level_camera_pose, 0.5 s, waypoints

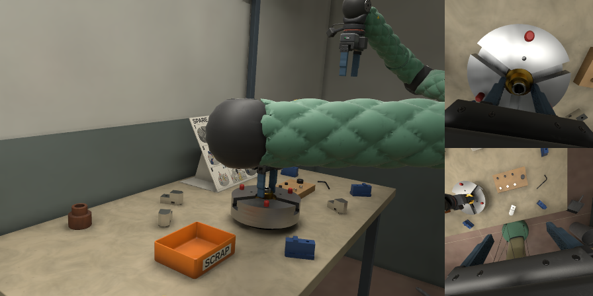R 421 -10 1253, 0 100 0, 59 0 81, 110. L 151 355 1070, 0 100 0, 62 0 78, 53. Base. Camera 451, 1 21 98, 100 -5 0
R605498563500600500559500581110 L538589518500600500562500578053 B500500500

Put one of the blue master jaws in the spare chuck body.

L539580515500600500563500578053
